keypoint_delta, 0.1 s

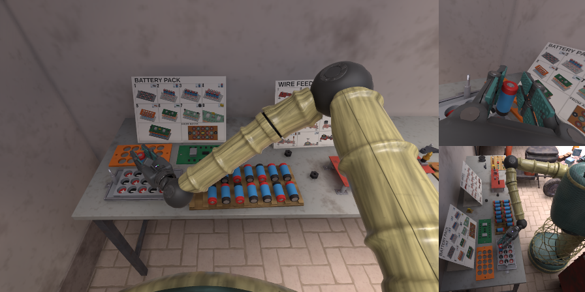R -277 524 510, -69 6 72, 72 -1 69, 31. Base. Camera 666, 0 69 73, 100 0 0

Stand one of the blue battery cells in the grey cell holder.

R497501501508500506491500491
